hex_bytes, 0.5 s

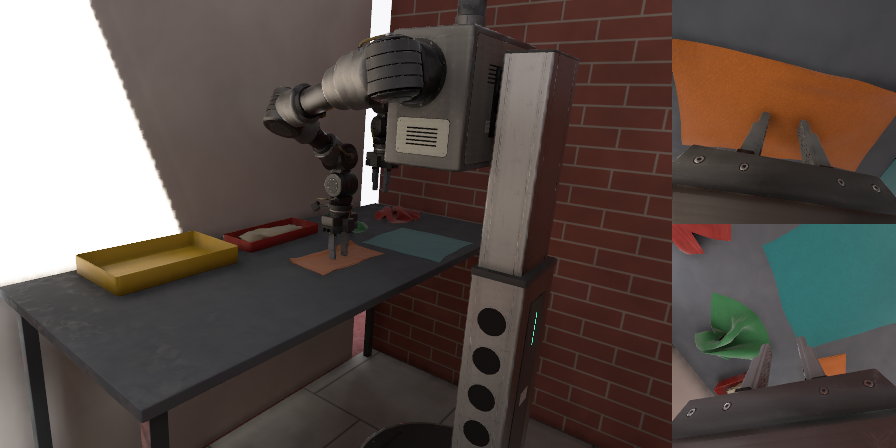R 166 277 1611, 0 100 0, 71 0 -71, 36. L 26 432 1333, 0 100 0, 68 0 74, 40. Base. Camera 448, 1 25 97, 100 -4 0

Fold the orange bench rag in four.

800800800800800800ACC8047FF83A800800800B31800800800
